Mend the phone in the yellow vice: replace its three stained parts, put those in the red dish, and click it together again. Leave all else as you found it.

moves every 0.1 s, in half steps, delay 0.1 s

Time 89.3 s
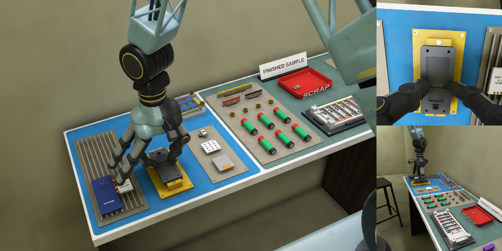C539 R473656413500600500408500460025t500474676i530615665m500523678r470615665e515485376

R500490500r500492505
R500490500t500508497r500492505
Ri500503498r500492505
hold
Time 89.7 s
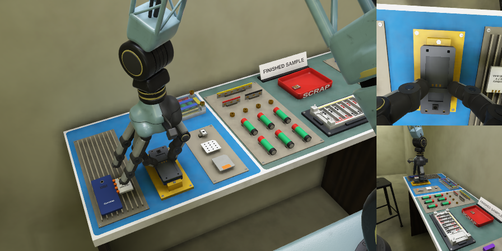C539 R473655413500600500408500460025t500474676i530605672m500522678r470606671e516484376

hold
R500496500
R500490500
R500482500
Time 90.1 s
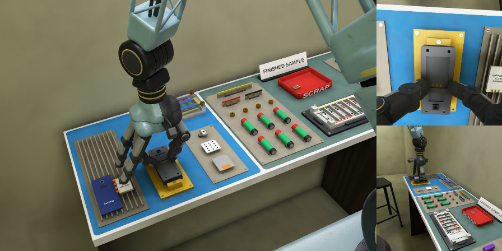C539 R473654413500600500408500460025t500474676i530605672m500523678r470600675e516484375

R496478502
R474484511
R447494520
R419502532
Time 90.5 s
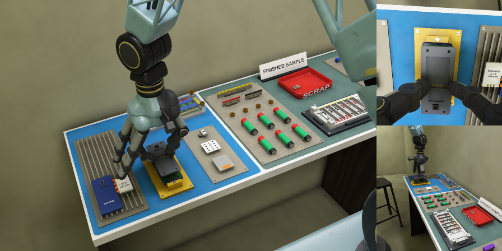C539 R471650413500600500408500460025t500474676i530606672m500523678r470600675e517482374

R402500537
R394500541
R392500541
R394500541
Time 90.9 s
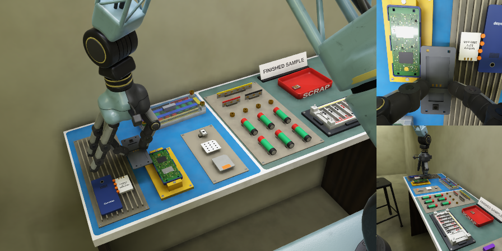C539 R452651421500600499408500460025t500474676i530606672m500523678r470600675e508490377

R394500541502498501500
R396504542
R401512539
R430526527
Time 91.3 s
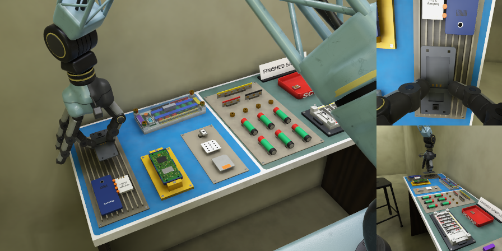C539 R428651431501600499409500460025t500474676i530606672m500523678r470600675e494504382

R461536516
R487534508
R496524502e487512498
R500512500e491504496
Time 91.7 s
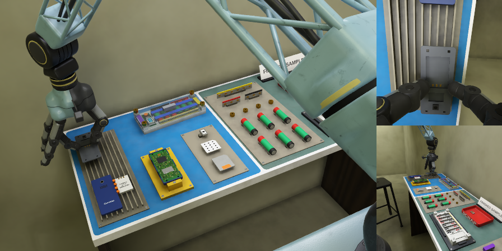C539 R420657434501600499408500460025t500474676i530606672m500523678r470600675e490511384

R501506498e497500498
Re502500501
hold
hold
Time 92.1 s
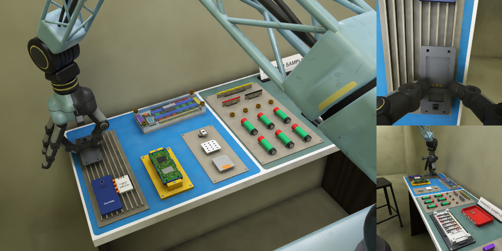C539 R420659434500600500409500460025t500474676i530606672m500523678r470600675e489512383

hold
R500502500498502499500
R499506502
R499508502
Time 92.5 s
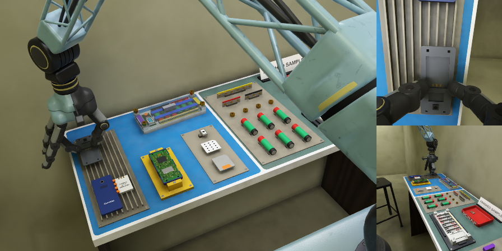C539 R420659434500600499408500460025t500474676i530606672m500523678r470600675e489512383

R502506501
R502506501
R500506500
R500504500
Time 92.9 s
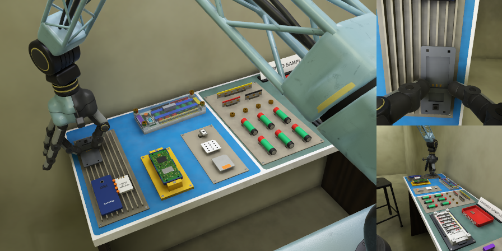C539 R420661434501600499408500460025t500474676i530606672m500523678r470600675e489513384

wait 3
R500498500t500507498i500503498
Rt500504498i500505496m500492497r500506496
Rt500499500i500509493m500500499r500513492
Rt500496500i500517487m500505500r500522485
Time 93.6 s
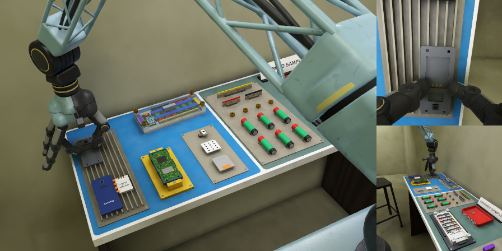C539 R420661434501600499408500460026t500474676i530606671m500522678r470603673e489513384

Rt500495500m500507500r500519486
Rr500510492
Rt500498500m500503500r500505496
Ri500503497
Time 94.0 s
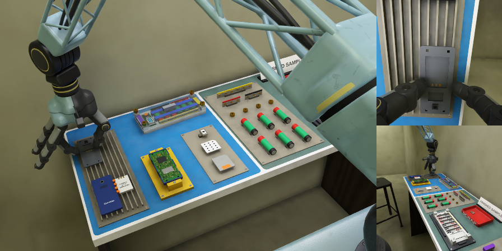C539 R420661434501600499408500460036t500469676i530622659m500529678r470623659e488513384

hold
Ri500502498r500502498
Ri500504496
Ri500504496
hold
R500498500i500504496
R500488500r500503497
R503476500t500501500i500503497m500499500r500502498
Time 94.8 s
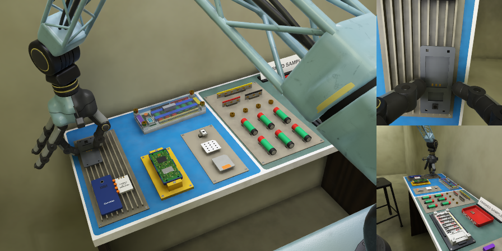C539 R420661434501600499408500460037t500469676i530622660m500529678r470623659e488513384

R508460496
R519452492t500504499i500501499m500494499r500501499
R547458478t500502500i500503497m500498500r500503497
R576476462t500502500m500497500r500503498
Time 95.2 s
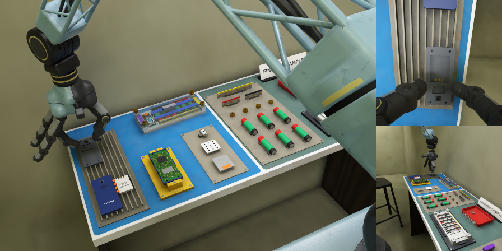C539 R422653433500600500408500460032t500471675i530621661m500526678r470622660e491508382

R594492455t500505499i500501499m500494498r500500499
R596498455t500500501i500504496m500499500r500502498
R595500453m500502501
R594498455i500503497
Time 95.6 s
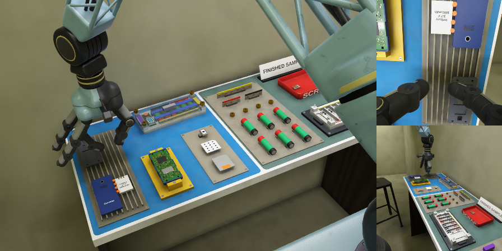C539 R441651423500600500408500460027t500473676i530619662m500523677r470623658e501495378

R594500455i500503497r500501499
R594500455i500503497
R595500453i500503497
R592500457i500503497
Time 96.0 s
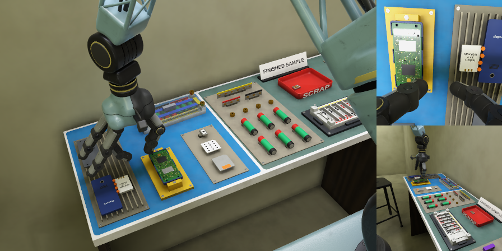C539 R461651414500600500408500460031t500472676i530617663m500526678r470625657e510486374

R576506465
R552510474i500505496
R528514486i500506495
R512514494500500500500i500506495
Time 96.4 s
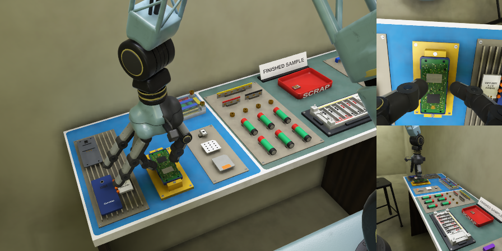C539 R475652407500600500408500460031t500472676i530617663m500526678r470625657e516480372

R504512498i500505496
R500508500i500505496
Ri500504496
hold
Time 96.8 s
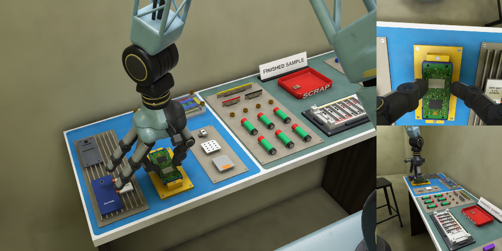C539 R476654407500600500408500460031t500472676i530623659m500526678r470625657e516481373

Ri500503497
Ri500505496
hold
R500506500i500503497
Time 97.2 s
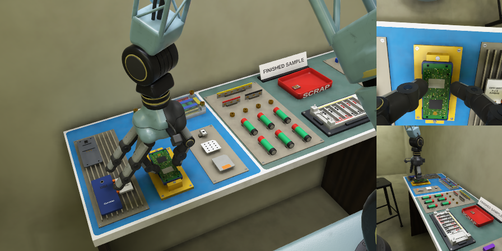C539 R476654407500600500408500460031t500472676i530623658m500526678r470625657e516482373

R500512500
R502516501
R502512501t500503500m500498500
R500508500t500506500m500495500
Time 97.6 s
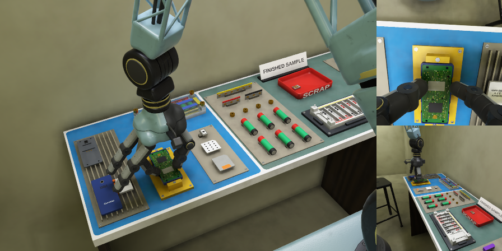C539 R476657407500600500408500460031t500472676i530625657m500526678r470625657e515483374

R500504500t500506500m500495500
Rt500506500m500495500
Rt500504499i500498502m500496499r500499501
R500502500t500504498i500493506m500495498r500494505
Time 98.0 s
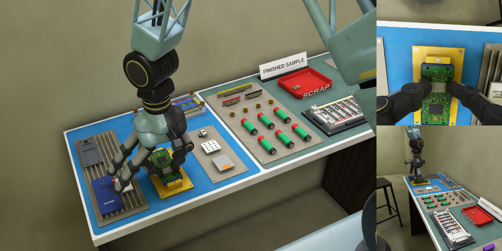C539 R476657407500600500408500460020t500477676i530625656m500521678r470625657e514484374

Ri500493506r500493506
Rt500503499i500493506r500492506
Ri500494505r500493506
Rr500493505
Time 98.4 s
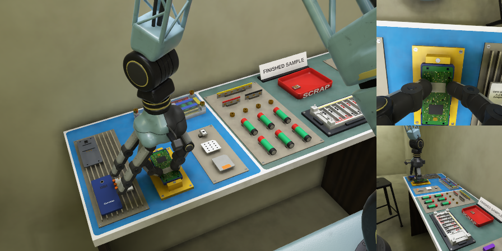C539 R476657407500600500408500460020t500477676i530618663m500521678r470617663e514484374

R500498500i500498501
R500494500
R500490500i500499500
R500490500i500497502
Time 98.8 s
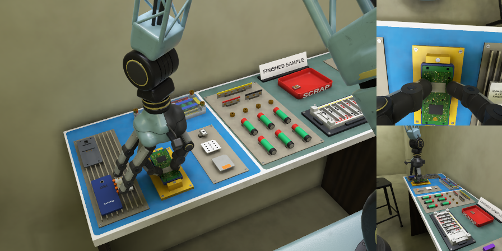C539 R476657407500600500408500460020t500477676i530614666m500520678r470611667e514483374

R500492500
hold
hold
Rr500499500
hold
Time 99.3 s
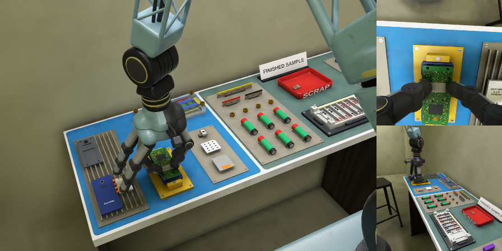C539 R476656407500600500408500460020t500478676i530611668m500520678r470610668e515482374

R501496498
R501490498
R500482500
R496478502
R480482510
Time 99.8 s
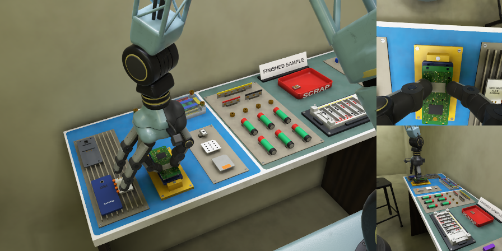C539 R476654407500600500408500460019t500478676i530611668m500520678r470610668e516481373

R457486520
R432492531
R414498541
R408500543
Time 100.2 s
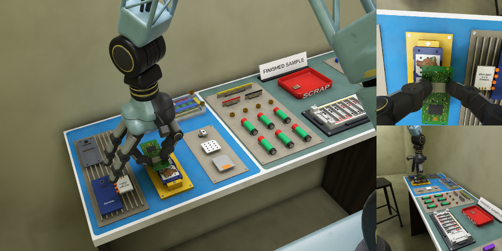C539 R468650411500600500408500460019t500478676i530611668m500520678r470610668e514482373

R406502545
R408508543
R416518539502498501500
R441530528
